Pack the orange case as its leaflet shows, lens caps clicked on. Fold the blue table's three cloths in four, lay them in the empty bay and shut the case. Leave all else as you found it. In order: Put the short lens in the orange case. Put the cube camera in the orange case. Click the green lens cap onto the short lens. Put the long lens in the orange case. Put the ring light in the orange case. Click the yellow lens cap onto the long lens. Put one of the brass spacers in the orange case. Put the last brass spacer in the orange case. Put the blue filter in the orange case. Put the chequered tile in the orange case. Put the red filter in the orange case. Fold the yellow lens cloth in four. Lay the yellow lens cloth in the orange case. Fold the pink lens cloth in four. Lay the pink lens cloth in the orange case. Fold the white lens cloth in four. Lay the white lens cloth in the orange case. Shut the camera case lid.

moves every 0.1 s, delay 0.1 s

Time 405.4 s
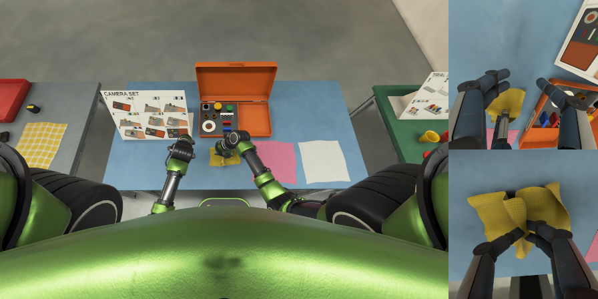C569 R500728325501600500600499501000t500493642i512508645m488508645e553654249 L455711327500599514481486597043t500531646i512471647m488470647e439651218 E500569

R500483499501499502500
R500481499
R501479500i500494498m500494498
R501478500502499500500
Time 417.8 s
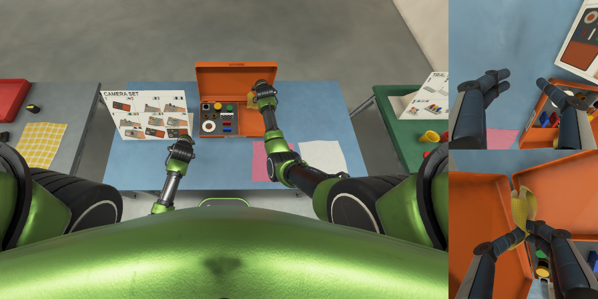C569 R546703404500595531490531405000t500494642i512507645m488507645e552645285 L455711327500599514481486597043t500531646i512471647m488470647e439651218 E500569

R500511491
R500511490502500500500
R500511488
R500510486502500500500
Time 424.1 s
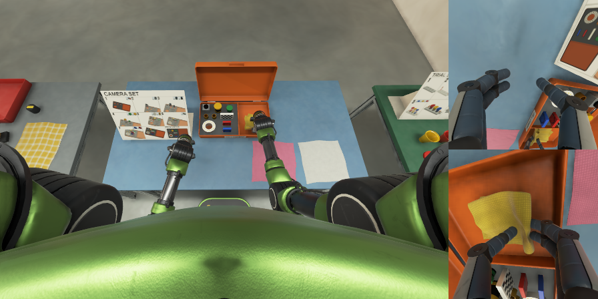C569 R546728371500598519495519402020t500481646i512518647m488518647e554653260 L455711327500599514481486597043t500531646i512471647m488470647e439651218 E500569

Rt500498500i500502500m500502500
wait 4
R500499499
R500499499499500500500
R500498497493503500500
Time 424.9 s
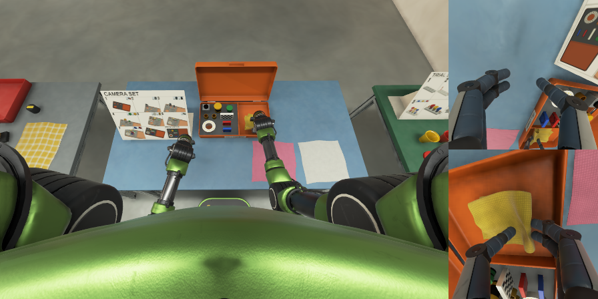C569 R546728371500598519495519402024t500479646i512520647m488520647e554653260 L455711327500599514481486597043t500531646i512471647m488470647e439651218 E500569

R499497494487505500500
R499495491481508501500
R500495488479509500500t500499500i500501500m500501500
R500492486481510500500
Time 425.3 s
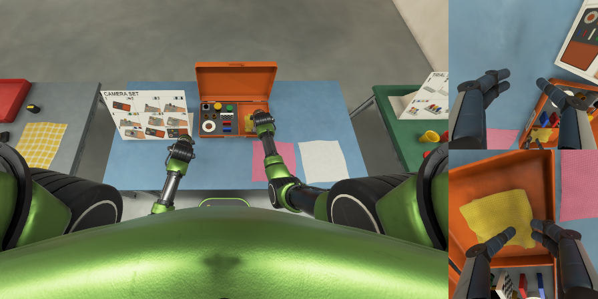C569 R546727369500600503488503401024t500479646i512520647m488520647e553652266 L455711327500599514481486597043t500531646i512471647m488470647e439651218 E500569

R500490485484510499500t500497500i500503500m500503500
R500486484489509500500
R500481485494508500500t500497500i500503500m500503500
R501474486500506500500t500497500i500503500m500503500
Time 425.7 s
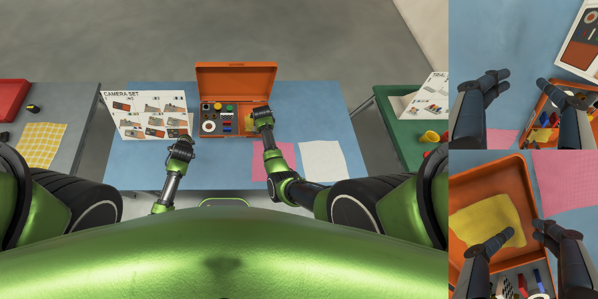C569 R546724364500599489480490403029t500476646i512523647m488523647e552651268 L455711327500599514481486597043t500531646i512471647m488470647e439651218 E500569

R502467487505504499500t500497500i500503500m500503500
R502462487509503499500t500497500i500503500m500503500
R503462487510503500500
R503472490508502500500
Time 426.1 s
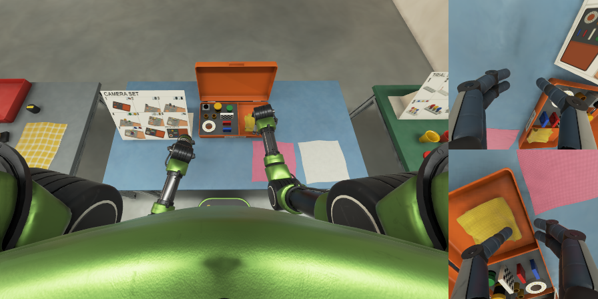C569 R547714361500600495475495403036t500473646i512526647m488526647e553653262 L455711327500599514481486597043t500531646i512471647m488470647e439651218 E500569

R502483494
hold
hold
hold
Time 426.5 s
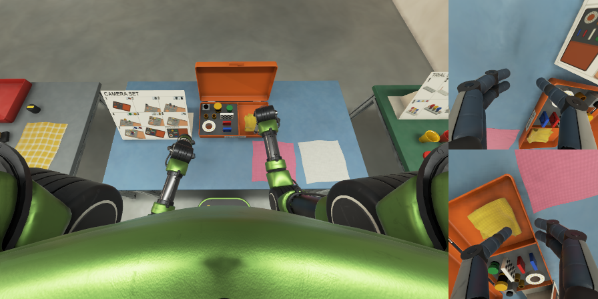C569 R548707363500600500473500404038t500472646i512527647m488527647e555652260 L456710331500599514481486597043t500531646i512471647m488470647e440650222 E500569

hold
hold
B500494500
B500484500
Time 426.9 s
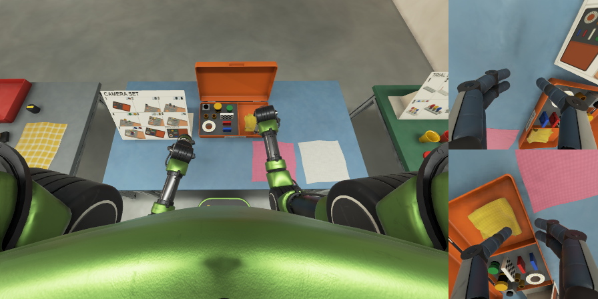C569 R547709359500600500473500404038t500472646i512527647m488527647e554654256 L455711327500599514481486597043t500531646i512471647m488470647e440651218 E500569

B500471500
R505501499 B500461500
B500451500
B500444500
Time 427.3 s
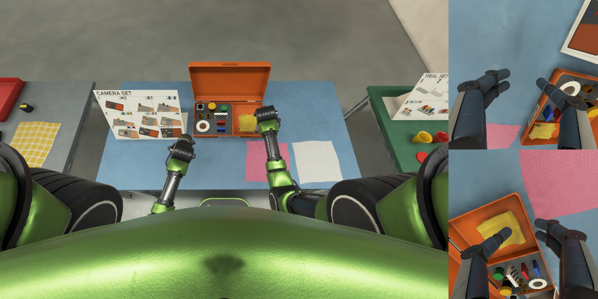C569 R555709363500600500473500404038t500472646i512527647m488527647e561654260 L463712331500599514481486597043t500531646i512471647m488470647e446651222 E500569

B500438500
B500436501
B500436501
B500439500
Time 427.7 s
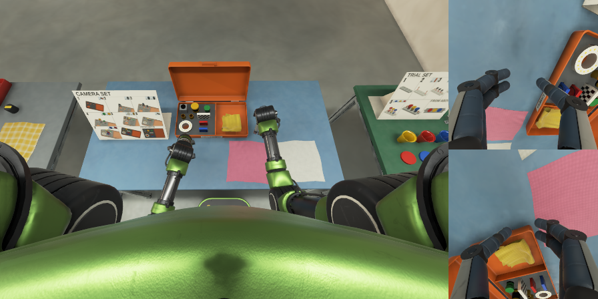C569 R557710365500600500473500404038t500472646i512527647m488527647e563655262 L465713333500599514481486597043t500531646i512471647m488470647e449652224 E500569

B500443500
B500449500
B500457500
B500467500
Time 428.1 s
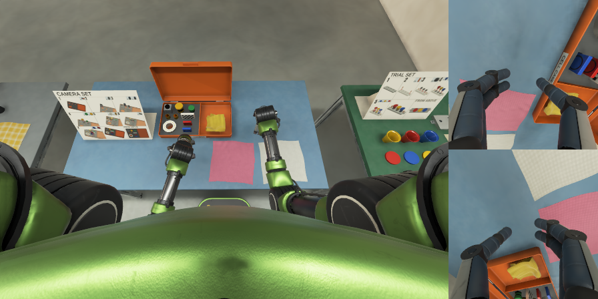C568 R550709365499600500473500404038t500472646i512527647m488527647e554653262 L458711332500599514481486597043t500531646i512471647m488470647e439651224 E500569

B500478500
B500490500
hold
hold
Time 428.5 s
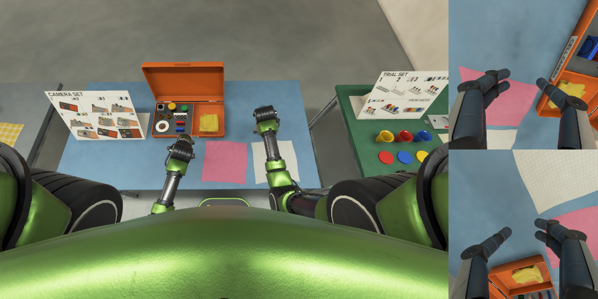C569 R547707364499600500473500404038t500472646i512527647m488527647e552652261 L455709332500599514481486597043t500531646i512470647m488470647e438649223 E500569

hold
hold
hold
R501501495 L505500498
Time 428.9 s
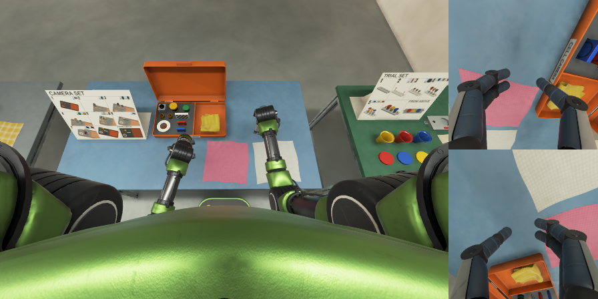C568 R548707365500600500473500404038t500472646i512527647m488527647e554652262 L456709333501599514482486597043t500531646i512470647m488470647e439649224 E500569

R497502491500499500500 L505501498499501500500
R493503486 L506503497499502500500
R491504482500498500500 L508504497499502500500
R489506478500498500500 L511505496498503500500
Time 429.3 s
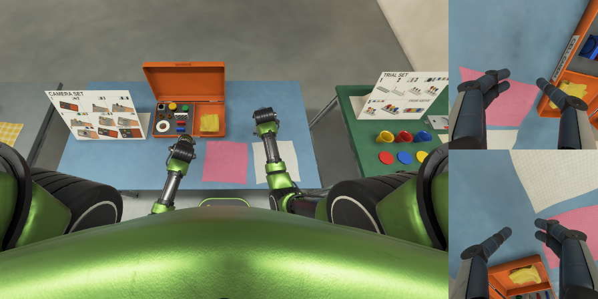C568 R542708363500600500474500403038t500472646i512527647m488527647e550653261 L454711334500599513483487598043t500531646i512470647m488470647e435650226 E500569

R488508473500497500500 L514506495498504500500
R486511467499496500500 L518508495497505500500
R483512462499495500500i500501500m500501500 L521510494496506501500
R480515457499495501500 L523513494495507501500
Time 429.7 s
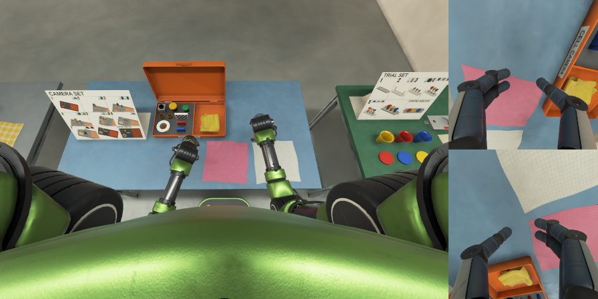C568 R539711354500600499478499403038t500472646i512527647m488527647e552653253 L459713333500599510487490599043t500531646i512470647m488470647e434650228 E500569

R479517453499494501500 L525514493495508501500t500499500i500501500m500501500
R478519452499493501500 L526516493494509500500
R479520453499493500500t500499500 L525517492494510500500
R480522455499493500500 L524519493494509500500
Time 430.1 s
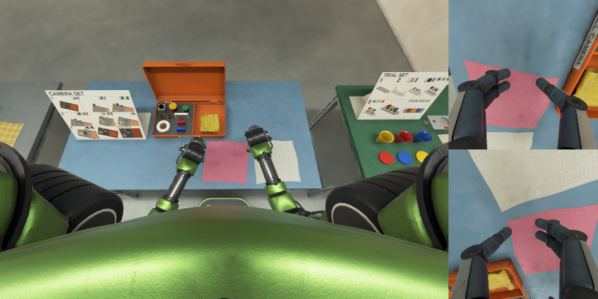C568 R533716342500600499484499401038t500472646i512527647m488528647e554653244 L466717331500600505495495600042t500530646i512471647m488471647e434651231 E500569

R482523459499493501500 L522519494494509500500t500498500i500501500m500501500
R485523466499494501500 L518520494495507500500t500499500
R488522473499495501500 L515519495496506500500
R491521481 L510519496497504500500
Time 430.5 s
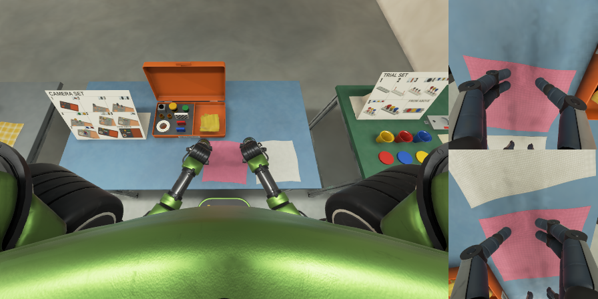C568 R527723330500600498491498400039t500471646i512527647m488528647e558652236 L472724329500600499504501600040t500529646i512472647m488472647e434652236 E500569

R494519486499498500500 L507518497498503500500
R496517490 L505516497
R497516493500499500500 L504514498
R498513495 L503512498
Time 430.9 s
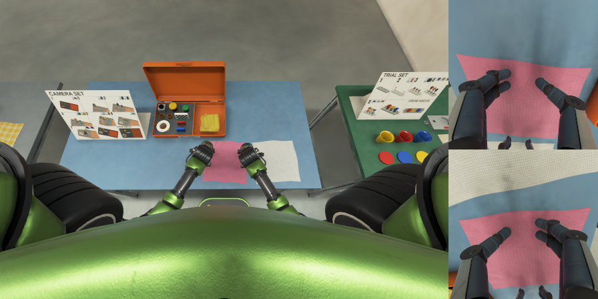C568 R525730326500600497493497400039t500471646i512527647m488528647e560651235 L475730328500600497508503600040t500529646i512472647m488472647e435652239 E500569

R499511496 L502510498
R499508497 L501508498
R500507498 L501507499501500500500
R500506498 L500505499
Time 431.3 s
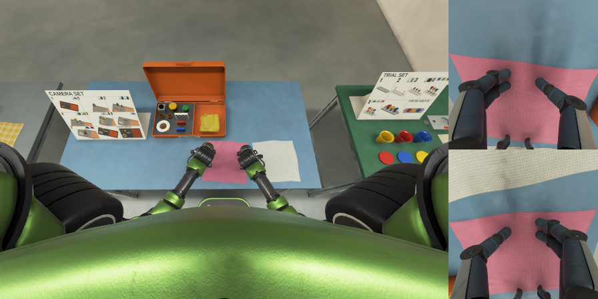C568 R525733325500600497493497400039t500471646i512527647m488528647e560651235 L475733328500600496507504600040t500529646i512472647m488472647e436652239 E500569

R500504499 L500504499
Rt500499500
Lt500501500
Rt500499500
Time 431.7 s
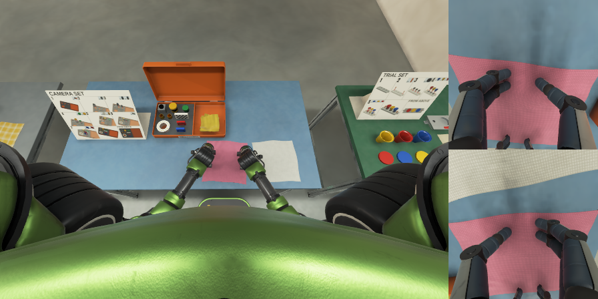C568 R525734325500600498493498400039t500472645i512527647m488528647e560651235 L475733328500600498507502600040t500528645i512472647m488472647e436652240 E500569

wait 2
Rt500502500i500498500m500498500 Lt500499500i500502500m500502500
Rt500506499i500495499m500495499 Lt500494499i500505499m500505499
Rt500510498i500492498m500492498 Lt500498500i500502500m500502500
Ri500493498m500493498 Lt500494499i500505499m500505499
R500502498t500509498i500493499m500493499 Lt500500501i500501500m500501500
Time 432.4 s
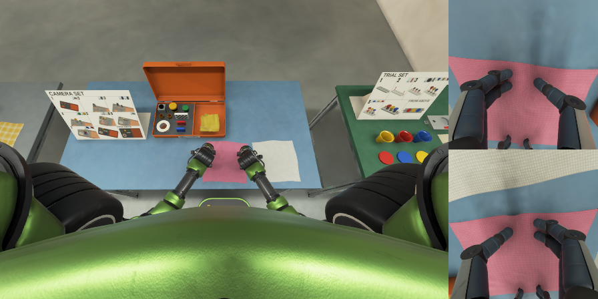C568 R525734325500600498493498400030t500476644i512523646m488523646e560651235 L475734328500600498507502600033t500525645i512475646m488475646e435652239 E500569

Rt500505500 Lt500496499i500504499m500504499
Rt500505499i500495499m500495499 Lt500501500i500500501m500500501
R500501499499500500500t500502500i500497500m500497500 L500501499499500500500t500496499i500503499m500503499
Lt500502501i500499500m500499500
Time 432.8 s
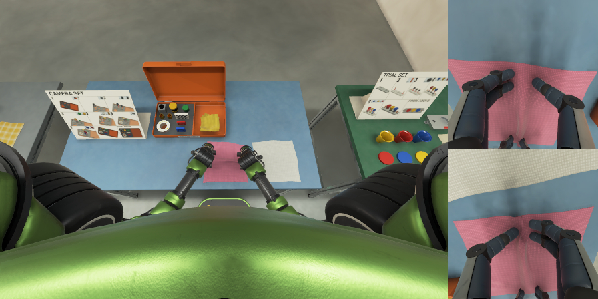C568 R525734325500600497493497400015t500485643i512517645m488516645e560651235 L475734328500600498507502600028t500523644i512478646m488478646e435652239 E500569

Rt500499501i500500501m500500501 Lt500497500i500503499m500503499
Rt500502500i500497500m500497500 L500501499499500500500t500493498i500506499m500506499
R500501499499500500500t500504499i500496499m500496499 Lt500490497i500509498m500509498
Rt500506498i500494499m500494499 Lt500499502i500502501m500502501
